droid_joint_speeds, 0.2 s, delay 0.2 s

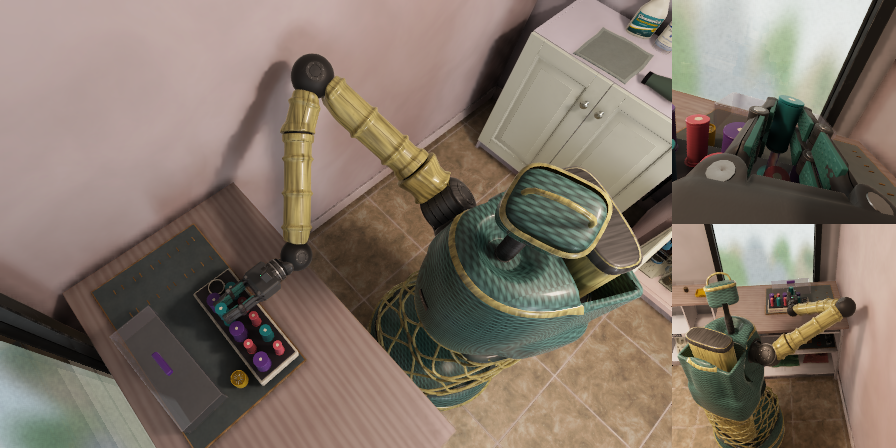R joints 130 45 41 134 -16 55 129, 731 -74 142, 89 46 0, 46 -89 0, 28. Torso joints 413. Base. Camera 571 294 1212, -14 -45 -88, -97 25 3

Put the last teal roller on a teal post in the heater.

[-0.11, 0.01, 0.01, -0.01, -0.13, 0.08, 0.02, 0.82, 0.000, 0.000, 0.000, 0.00]
